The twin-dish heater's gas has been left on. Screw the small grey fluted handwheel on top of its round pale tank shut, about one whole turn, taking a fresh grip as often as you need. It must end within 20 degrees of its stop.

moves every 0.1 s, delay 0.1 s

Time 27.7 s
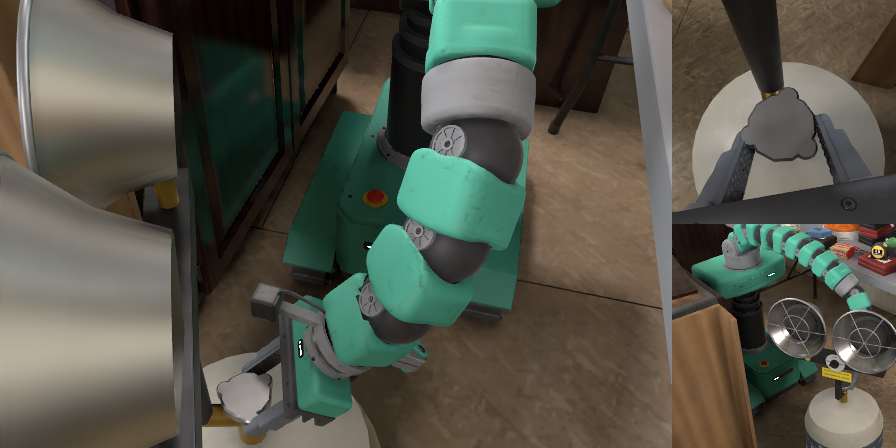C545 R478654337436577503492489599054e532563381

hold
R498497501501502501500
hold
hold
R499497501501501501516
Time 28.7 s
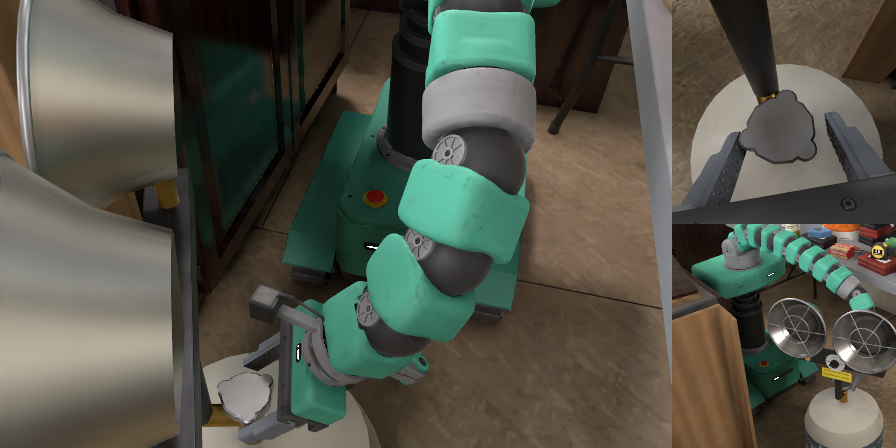C545 R478654337436576508498488599070e532568380

R514482498
R519476498
R522474498501499500540
R522473498
R521475497
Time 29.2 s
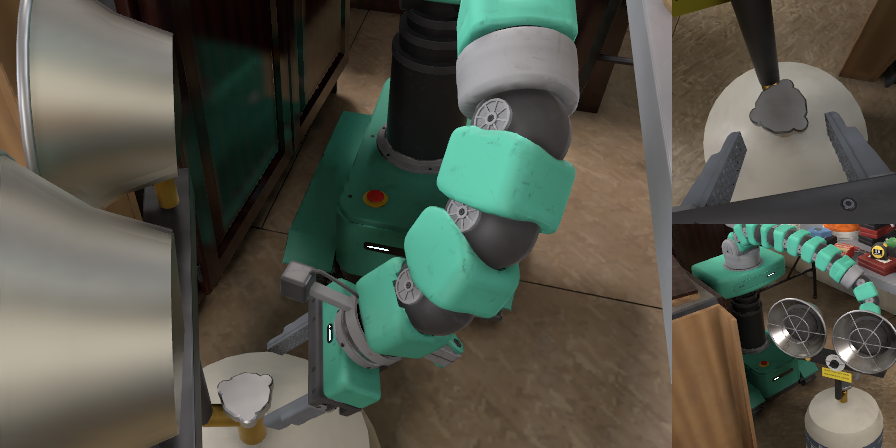C545 R486644336435576507497487599085e537559379

R517479498
R511487500500500500500
hold
hold
hold
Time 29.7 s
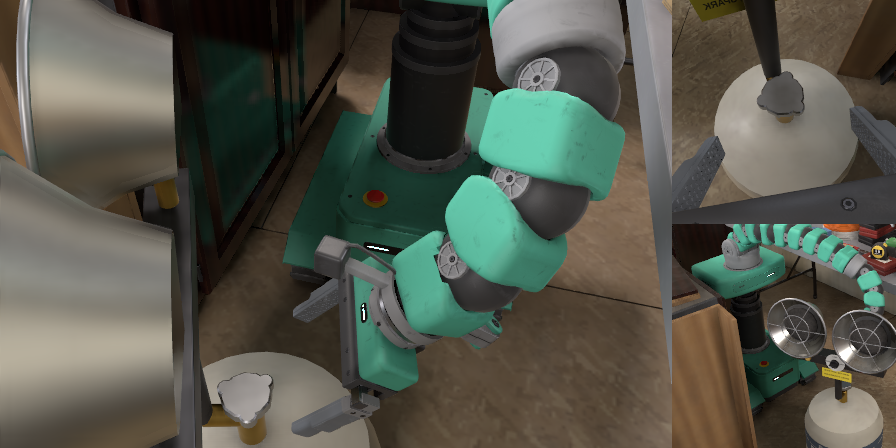C545 R492637335435576507497488599110e542551380

hold
hold
hold
hold
hold
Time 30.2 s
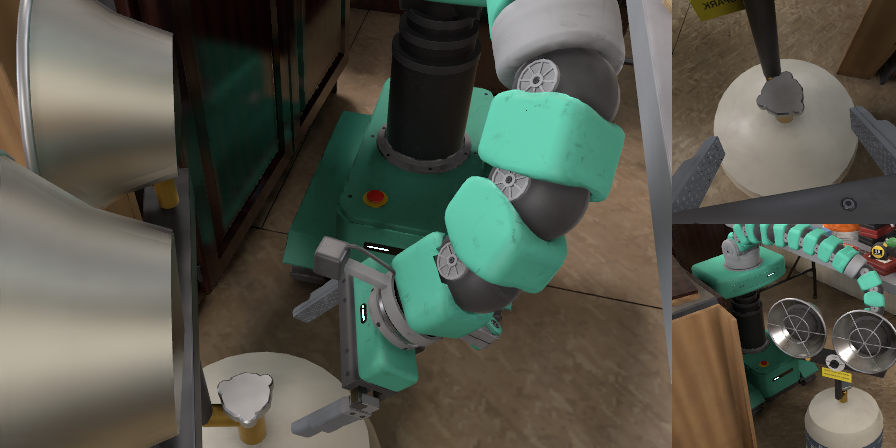C545 R492637335435576507497488599110e542551380

hold
hold
hold
hold
hold
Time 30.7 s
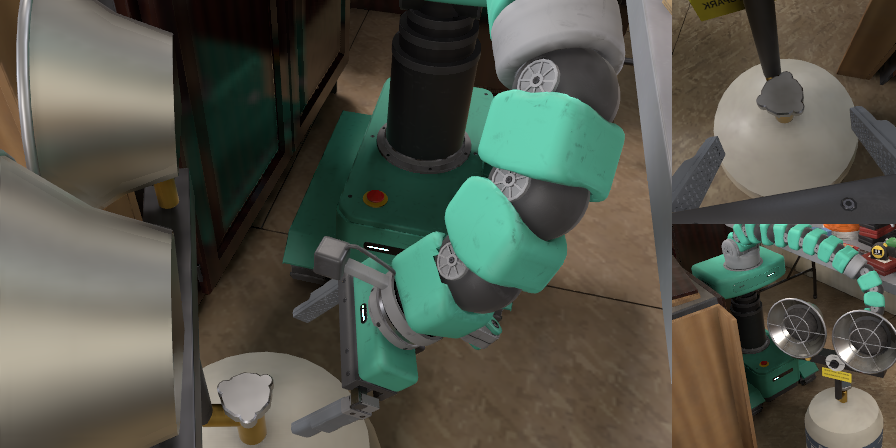C545 R492637335435576507497488599110e542551380

hold
hold
hold
hold
hold
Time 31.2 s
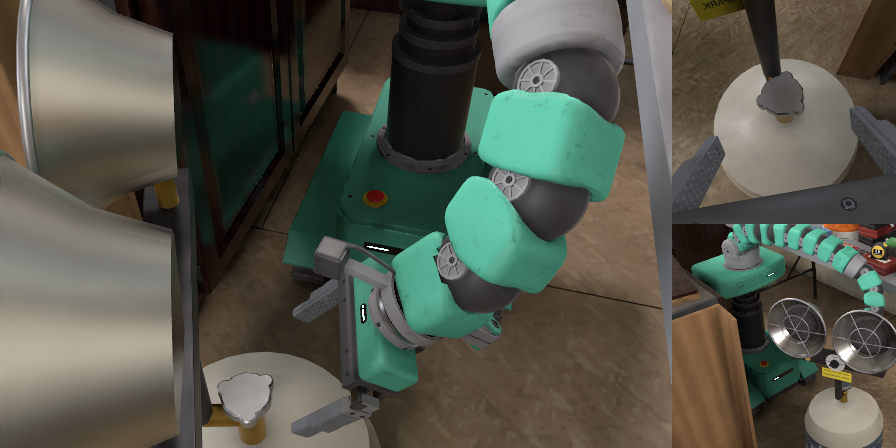C545 R492637335435576507497488599110e542551380

done
